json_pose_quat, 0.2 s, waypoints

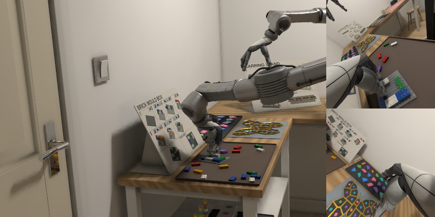R 526 -421 297, 0 0 -100, 100 0 0, 104, tips 9 -10 133, 25 112 135, 7 113 135, -11 113 131. L 682 38 26, 0 0 -100, 40 92 0, 0, tips 18 -42 122, 19 -62 124, 7 -47 80, -11 -43 71. Camera 469 1637 528, 24 -95 -19, -97 -23 -6
{"right": {"position": [0.526, -0.421, 0.297], "rotation": [0.001, -0.707, -0.707, 0.001], "gripper": 0.104, "thumb": [0.009, -0.010, 0.133], "index": [0.025, 0.112, 0.135], "middle": [0.007, 0.113, 0.135], "ring": [-0.011, 0.113, 0.131]}, "left": {"position": [0.682, 0.038, 0.026], "rotation": [0.002, 0.203, 0.979, 0.002], "gripper": 0.000, "thumb": [0.018, -0.042, 0.122], "index": [0.019, -0.062, 0.124], "middle": [0.007, -0.047, 0.080], "ring": [-0.011, -0.043, 0.071]}}

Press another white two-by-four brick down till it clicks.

{"right": {"position": [0.526, -0.422, 0.296]}, "left": {"position": [0.682, 0.037, 0.026], "thumb": [0.019, -0.045, 0.122], "index": [0.019, -0.058, 0.124]}}
